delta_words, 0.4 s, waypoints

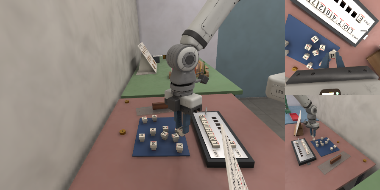R 101 307 463, 0 100 0, 56 0 -83, 20. Base. Camera 397, -3 37 93, 100 9 0

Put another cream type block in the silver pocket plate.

R right 46 away 7 ccw 42 close 20 B500500500
